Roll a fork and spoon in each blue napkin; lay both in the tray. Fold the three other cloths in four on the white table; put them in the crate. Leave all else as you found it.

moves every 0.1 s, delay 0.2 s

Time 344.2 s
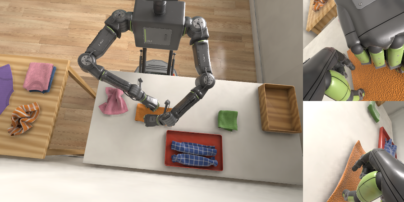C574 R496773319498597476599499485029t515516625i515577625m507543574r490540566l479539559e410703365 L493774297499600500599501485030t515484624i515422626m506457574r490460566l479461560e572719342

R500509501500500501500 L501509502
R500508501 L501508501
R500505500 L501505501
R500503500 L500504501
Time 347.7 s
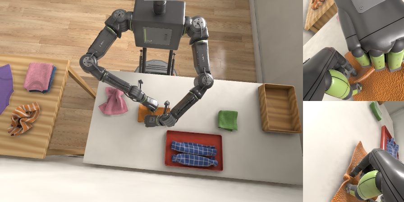C574 R496778318498597475599499486005t513531625i516557626m507543574r490540566l479539559e411706364 L493777297499600500599501486007t514471625i516441626m506457574r490460566l479461560e570721342

Rt502505499i501494499 Lt503474490i505527489m500500497r500500497l500500497
Rt503516495i503483494m500500499r500501499l500500499 Lt504466485i506534483l501500497
R500503502t504527489i505472487m500500497r500500497l500500497 Li506531483m500500497r500500497
Rt505535484i507465481 Lt504470486m500500497r500500497l501499497
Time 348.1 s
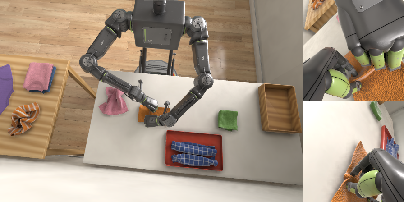C574 R496778318498597475599499486002t513534625i516558627m507543574r490540566l479539559e411706364 L493777297499600501599501486000t515466624i517445625m506457573r490460565l479461558e570722342

Rt505534484m500500497r500500497l501500497 Lm500500497r500500497
Rm500500497r500500497l501501498 Lm500500497r500500497l500500498
Rm500500497r500500497l501501498 Li506531483m500500497r500500497l500500498
Rm500500497r500500497l500500498 L502503501m500500497l500500498
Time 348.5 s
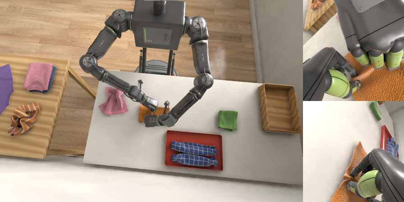C574 R496778318498597475599499485000t514536625i516554626m507543571r490540563l479539556e411706364 L493778297499600501599501486000t515464624i516445625m506456569r490460561l479460555e570722342

R500499502501499500500m500500497r500500497l500500498 L502499501m500500497r500499498l500499498
R500495502m500500497l500500498 L502495501t504470486m500500497
R500489502501499500500m500500497r500501498l500501498 L501489501499499500500m500499498r500499499l500499499
R500482502 L501483501m500499498r499499499l500499499
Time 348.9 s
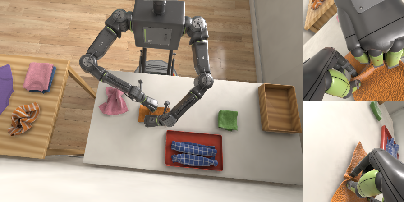C574 R496777318498597476599499486000t514536624i516554626m507544566r491540559l479540553e410706365 L493777297499600501599501486000t515464624i517445625m506456565r490460558l479460552e571721342

R500479502500498501500m500501498r499501499l500501499 L501479501500499501500i506531483
R499480503r499501499l500501499 L500479501500499501500r500499499l500499499
R499481502m500501499 L499481502r500499499
R498481502501499501500r500501499 L499481501500499501500i506531483
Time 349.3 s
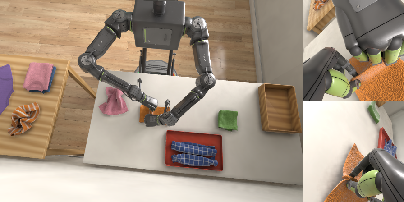C574 R496770318497597476599500488000t514536624i516554626m507544563r490541557l479541551e409702365 L493770297498600500599502487000t515464624i517446625m506455563r490459557l478459551e573718341

R498481502r500501499 L498481501r500498499
R498481502500500502500r500502499e501486500 L498481502500500502500i506532483
R498481502500500502500 L498480502500500502500
R498481502500500502500 L498481502500500502500t504469486
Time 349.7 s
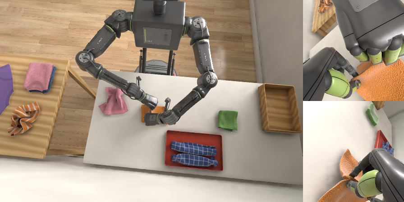C574 R495764319497597477599501489000t514536624i516554626m507545563r490542556l478541551e408699366 L493764297498600500599502488000t515464624i517446625m506455563r490458556l478458551e574716341

R497481502501500502500 L497481502500500502500i506532482e499490498
R497481502501500502500 L497481502t504468485
R497481502500500502500 L497481502500500502500
R498482503500500502500 L497483502
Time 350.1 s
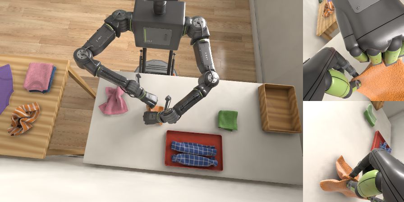C574 R493755319494597477599504489000t514536624i516554626m507545563r490543556l478541551e408693366 L491755298494600501599506488000t515464624i517447626m506455563r490457556l478458551e575711341

R498485502 L498485502500500501500
R499489502500500501500 L498488502500500501500
R499494501
R500497501
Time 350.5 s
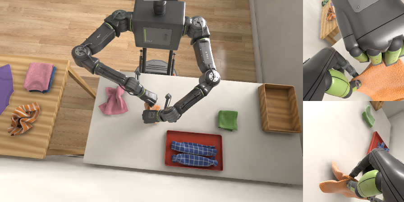C574 R493749320492597478599506489000t514536624i516554626m507545563r490543556l478541551e408690367 L490749299492600501599508488000t515464624i517447626m506455563r490457556l478458551e575709340

L501499501
hold
hold
L500499501
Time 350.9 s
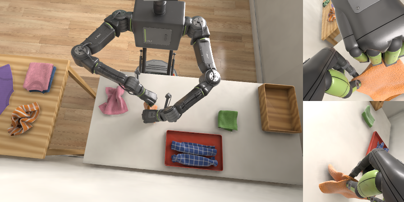C574 R492747320491597478599507489000t514536624i516554626m507545563r490543556l478541551e408689367 L490748299492600501599508488000t515464624i517447626m506455563r490457556l478458551e575709340

hold
hold
hold
hold
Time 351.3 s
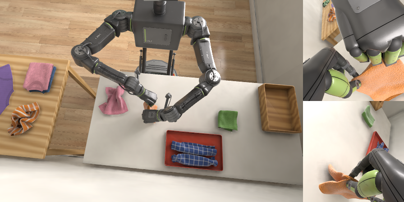C574 R492747320491597477599507488000t514536624i516554626m507545563r490543556l478541551e408689367 L490747299492600501599508488000t515464624i517447626m506455563r490457556l478458551e575709340

hold
hold
hold
hold
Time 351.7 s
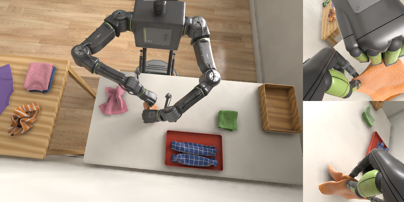C574 R492747320491597478599507488000t514536624i516554626m507545563r490543556l478541551e408689367 L490748299492600501599508488000t515464624i517447626m506455563r490457556l478458551e575709340

R500498502500500503500 L500498501500500503500
R500496502500500506500 L500496501500500506500
R501495502501500510500 L501495501501500510500
R502495502501500513500 L501495501501500513500
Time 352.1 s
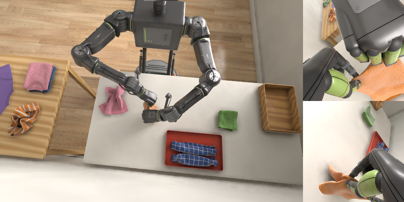C574 R492747320490597478599508488000t514536624i516553626m507545563r490543556l478541551e408689367 L490747299490600501599510488000t515464624i517447626m506455563r490457556l478458551e575709340

R503496503501500514500e523482492 L501497502501500514500
R503498503501500514500e525483492 L502499502501500514500
R504502503501500514500 L504502502501500513500
R506505503501500514500 L505504502501500514500
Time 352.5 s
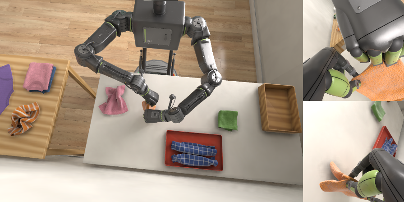C574 R492746320473594479596525488000t514536625i517553625m507545563r490543556l478541551e415683364 L489746299474596503596527488000t515464624i517446626m506455563r490457556l478458551e579715342

R508507503501500514500 L507507502502500514500
R509508503501499513500 L509509502502500513500i506534482
R510510502501500510500 L510510502501500510500e508516509
R511511502501500506500 L510511502500500507500
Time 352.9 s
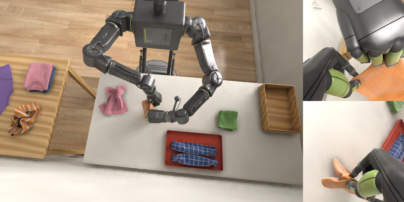C574 R493748321455587481589544489000t514536625i517553625m507545563r490543556l478541551e427678360 L491747300455589505588545489000t515463624i517445626m506455563r490457556l478458551e584724346

R512511502500500504500 L510510501500500504500t504468485
R512511501500500503500 L511510501501500503500i506535481
R512510501500500503500 L512509501500500503500
R512510502 L512511501500500503500
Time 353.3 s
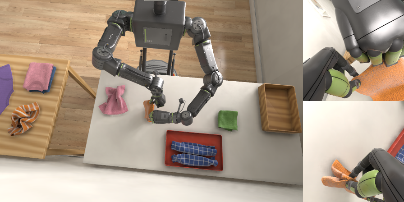C574 R499753321445581482583555490000t515535625i517552625m507545563r490543556l478541551e440680356 L496752300445583506582556490000t515463624i517445626m506455563r490457556l478458551e588731350

R512509501500499501500 L511509500
R511509501 L511510501500500501500
R511509501e515505498 L511509501
R511510501500500500500e514506498 L511510501
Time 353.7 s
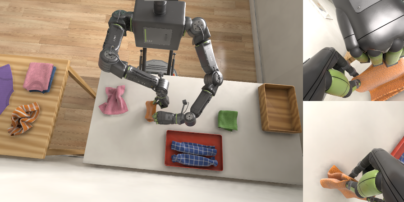C574 R504757320442580483582557491000t515535625i517552625m507545563r490543556l478541551e446683355 L501757299441581507580559490000t515463624i517445626m506455563r490457556l478458551e591735352

R511509501e511513497 L511509500500500501500
R511509501e509519496 L511509501
R511510501e509523496 L511510501501500501500
R511509501e508522497 L511509500500500501500
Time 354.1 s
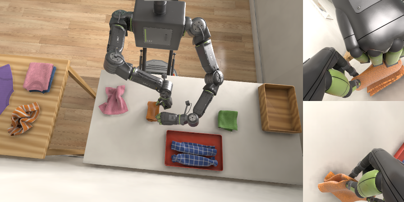C574 R508761320442580483582557491000t515535625i517552625m507545563r490543556l478541551e450685354 L505761299441580507580560490000t515463624i517445626m506455563r490457556l478458551e592736354

R510510502e507522498 L510510501500501502500
R510509501e510523498 L511510501500500502500
R511510501e510524499 L510510501500500502500
R511510501e511522500 L511510500500500502500e499502501
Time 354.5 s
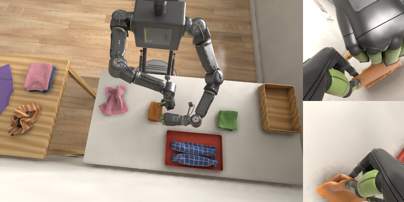C574 R513766320442580483582557490000t515535625i517552625m507545563r490543556l478541551e453695352 L510766299439579507578562490000t515463624i517445626m506455563r490457556l478458551e593738355

R510510502e510521501 L510510501500500503500
R511509502e510521502 L511510501500500504500
R511509502e513521502 L511510501501500506500
R511509502e513521503 L512510502501500507500
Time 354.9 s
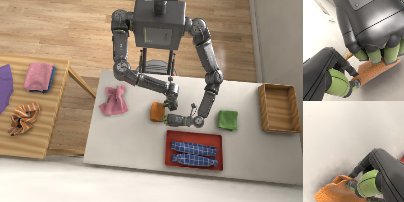C574 R519771320442580483582557491000t515535625i517552625m507545563r490543556l478541551e458706352 L516771298435576507575565491000t515463624i517445627m506455563r490457556l478458551e594741357

R512508502e514520504 L513508501500500506500
R512507502e514518505 L512507501500500504500
R510505502 L510506502
R508503502t505535484 L507503501500500501500i507536480
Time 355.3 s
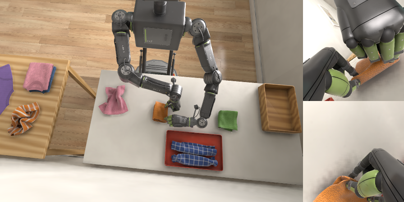C574 R524775320442580483582557491000t514535625i517552625m507545563r490543556l478541551e463715354 L521775298429570508569572492000t515462624i517445627m506455563r490457556l478458551e592744359

L503501501
R501501501
L499500501500500500500
hold
